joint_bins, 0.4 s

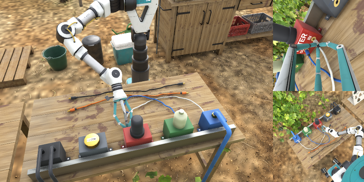R joints 83 56 -121 102 1 -38 -77, 729 -268 809, 78 6 -62, -62 -5 -78, 10, tips 0 -14 198, 9 4 199, -10 4 199. Torso joints 332. Base. Camera 1380 -362 1705, -70 16 -69, 24 97 -1

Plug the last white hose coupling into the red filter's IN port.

129 125 128 122 132 132 126 0 128 128 128 128 128 128 128 128 128 128 128 128 128
